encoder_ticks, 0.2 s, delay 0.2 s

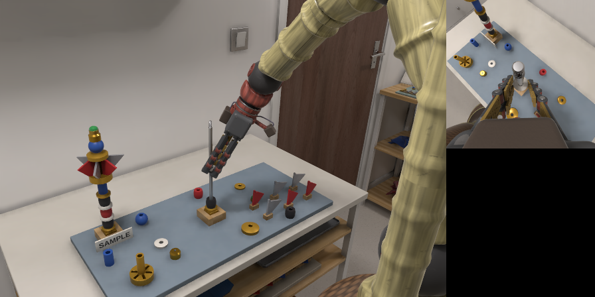R joints 8 0 28 104 37 38 -84, 591 28 972, 30 34 -89, 75 -66 0, 34. Torso joints 133. Base. Camera -172 520 1471, 74 -51 -44, -56 -83 1
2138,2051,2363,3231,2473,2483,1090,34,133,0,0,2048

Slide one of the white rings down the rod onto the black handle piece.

2136,2089,2440,3219,2568,2402,974,31,134,0,0,2048
